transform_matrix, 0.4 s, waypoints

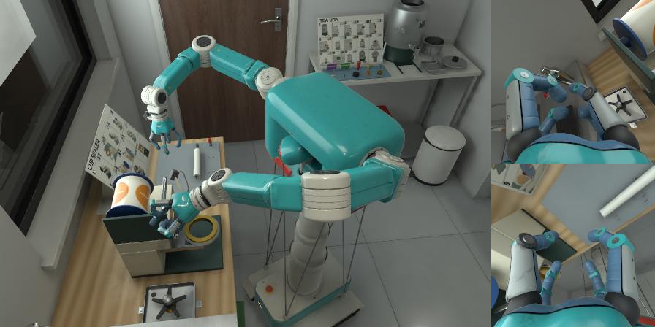R 424 -414 263, 1 14 -99, -91 40 5, 60, tips 0 -37 123, 37 0 123, 0 37 123, -37 0 123. L 605 45 428, 87 -26 -41, -31 -95 -5, 6, tips 0 0 123, 19 0 91, 0 -19 91, -19 0 91. Base. Camera 659 670 1190, -34 -63 -70, -87 49 -3
right matrix: -0.408 -0.913 0.007 0.424 -0.904 0.405 0.138 -0.414 -0.129 0.049 -0.990 0.263; gripper: 0.060; thumb: 0.000 -0.037 0.123; index: 0.037 0.000 0.123; middle: 0.000 0.037 0.123; ring: -0.037 0.000 0.123
left matrix: 0.379 -0.311 0.872 0.605 -0.173 -0.949 -0.264 0.045 0.909 -0.050 -0.414 0.428; gripper: 0.006; thumb: 0.000 0.000 0.123; index: 0.019 0.000 0.091; middle: 0.000 -0.019 0.091; ring: -0.019 0.000 0.091
base: 0.000 0.000 0.000

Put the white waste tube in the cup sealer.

right matrix: 0.033 -0.999 -0.006 0.346 -0.998 -0.034 0.057 -0.462 -0.058 0.004 -0.998 0.185
left matrix: 0.379 -0.311 0.872 0.605 -0.173 -0.949 -0.263 0.045 0.909 -0.051 -0.413 0.428
